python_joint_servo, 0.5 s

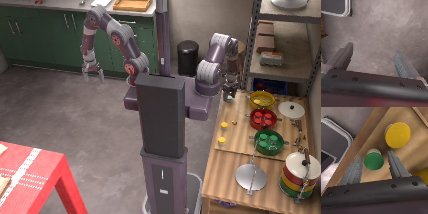R joints 15 57 53 50 -1 20 117, 447 -291 41, 0 -1 -100, 75 -66 1, 60. L joints 72 26 25 104 0 24 -72, 174 529 266, 0 0 -100, 0 100 0, 94. Torso joints 884. Base. Camera -1183 -337 1396, 71 23 -67, 27 -96 -5
right.servo_j([0.257, 0.999, 0.917, 0.869, -0.010, 0.350, 2.047])
right.gripper.move(0.060)
left.servo_j([1.251, 0.449, 0.444, 1.823, 0.000, 0.426, -1.251])
left.gripper.move(0.094)
torso.move(0.884)
base.move(0.000, 0.000, 0.000)

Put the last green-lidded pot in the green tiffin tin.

right.servo_j([0.256, 0.996, 0.919, 0.871, -0.012, 0.349, 2.051])
right.gripper.move(0.036)
left.servo_j([1.251, 0.450, 0.444, 1.822, -0.001, 0.426, -1.250])
